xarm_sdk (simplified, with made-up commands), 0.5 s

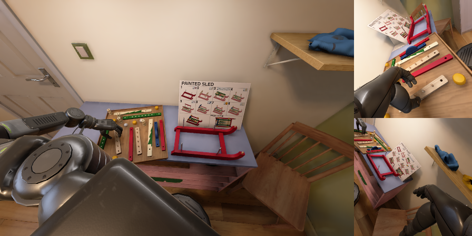R 469 -399 411, 0 0 -100, 57 82 0, 96, tips 15 -12 123, 21 106 124, 4 106 125, -13 107 122, -28 104 102. L 159 562 61, 0 0 -100, -85 53 0, 32, tips 15 -23 124, 24 -71 126, 6 -70 125, -10 -40 66, -21 -39 59. Base. Head 34 49. Camera 56 45 654, 54 37 -75, 57 -82 0
right.set_servo_cartesian([469.3, -399.0, 410.6, 179.9, 0.1, 145.0])
right.set_gripper_position(850)
right.move_thumb(15.0, -12.0, 123.1)
right.move_index(21.1, 105.7, 124.2)
right.move_middle(4.0, 106.3, 125.3)
right.move_ring(-12.5, 106.7, 121.6)
right.move_little(-28.1, 104.4, 102.2)
left.set_servo_cartesian([158.6, 562.1, 61.4, 179.8, -0.1, -122.3])
left.set_gripper_position(286)
left.move_thumb(15.1, -23.1, 123.9)
left.move_index(23.8, -70.8, 125.6)
left.move_middle(6.0, -70.0, 124.8)
left.move_ring(-10.1, -40.0, 65.9)
left.move_little(-21.3, -38.8, 59.2)
base.move(0.0, 0.0, 0.0)
head.move(34.4, 48.6)

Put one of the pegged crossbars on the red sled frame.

right.set_servo_cartesian([469.5, -398.6, 410.6, 179.9, 0.1, 145.0])
left.set_servo_cartesian([159.5, 562.8, 28.9, 179.8, -0.1, -122.3])
left.set_gripper_position(289)
left.move_thumb(15.2, -22.8, 123.9)
left.move_index(23.8, -70.6, 124.9)
left.move_middle(5.8, -69.5, 124.9)
left.move_ring(-10.4, -40.1, 65.9)
left.move_little(-21.1, -38.8, 59.1)
base.move(0.1, 0.0, 0.0)
head.move(34.3, 48.6)
